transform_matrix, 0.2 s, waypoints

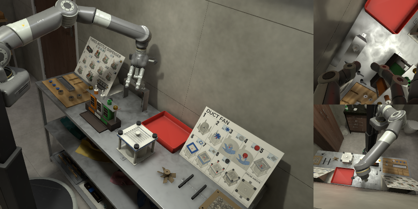R 513 -542 232, -2 1 -100, -99 11 2, 24, tips 0 -25 176, 30 125 157, 0 23 178, -30 124 157. Base. Camera -779 -708 978, 82 2 -57, 11 -99 13
matrix: -0.114 -0.993 -0.024 0.513 -0.994 0.114 0.006 -0.542 -0.003 0.024 -1.000 0.232; gripper: 0.024; thumb: 0.000 -0.025 0.176; index: 0.030 0.125 0.157; middle: 0.000 0.023 0.178; ring: -0.030 0.124 0.157
base: 0.000 0.000 0.000

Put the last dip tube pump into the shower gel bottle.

matrix: -0.113 -0.994 -0.007 0.534 -0.994 0.113 0.001 -0.570 -0.001 0.007 -1.000 0.231; ring: -0.030 0.125 0.157
